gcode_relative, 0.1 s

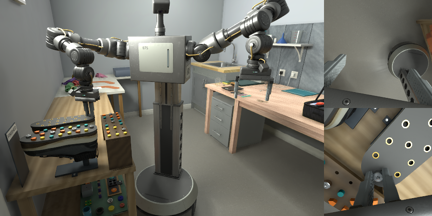R 476 -237 201, 1 1 -100, 10 -100 -1, 16. L 367 516 327, 0 0 -100, 0 -100 0, 110. Base. Camera 1236 421 569, -89 -31 -34, -33 95 -1

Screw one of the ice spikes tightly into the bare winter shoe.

T1 G91 G1 X0.3 Y-0.3 Z-0.5 A0.0 B0.0 C7.3 S30.9
